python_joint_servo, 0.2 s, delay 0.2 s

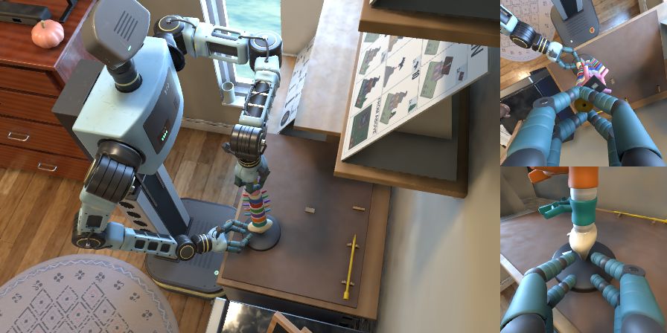R joints -34 14 -15 89 136 -22 -51, 325 -114 812, 76 53 -37, 57 -82 0, 20, tips 18 -18 131, 19 18 131, -19 18 131, -19 -18 131. L joints 89 2 -85 93 90 -95 -25, 370 -84 1147, 0 0 -100, 43 90 0, 0, tips 19 0 127, 19 -7 131, -19 1 127, -19 7 131. Torso joints 852. Base. Camera 589 -631 2257, -19 47 -87, 97 24 -8
right.servo_j([-0.595, 0.245, -0.255, 1.547, 2.379, -0.377, -0.897])
right.gripper.move(0.020)
right.move_thumb(0.018, -0.018, 0.131)
right.move_index(0.019, 0.018, 0.131)
right.move_middle(-0.019, 0.018, 0.131)
right.move_ring(-0.019, -0.018, 0.131)
left.servo_j([1.557, 0.042, -1.475, 1.624, 1.566, -1.667, -0.438])
left.gripper.move(0.000)
left.move_thumb(0.019, 0.000, 0.127)
left.move_index(0.019, -0.007, 0.131)
left.move_middle(-0.019, 0.001, 0.127)
left.move_ring(-0.019, 0.007, 0.131)
torso.move(0.852)
base.move(0.000, 0.000, 0.000)

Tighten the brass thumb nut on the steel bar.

right.servo_j([-0.588, 0.242, -0.257, 1.533, 2.379, -0.381, -0.897])
right.move_ring(-0.019, -0.017, 0.130)
left.servo_j([1.561, 0.040, -1.480, 1.630, 1.562, -1.665, -1.392])
left.move_thumb(0.018, -0.015, 0.118)
left.move_index(0.019, 0.024, 0.109)
left.move_middle(-0.019, 0.024, 0.111)
left.move_ring(-0.019, -0.025, 0.109)
torso.move(0.853)
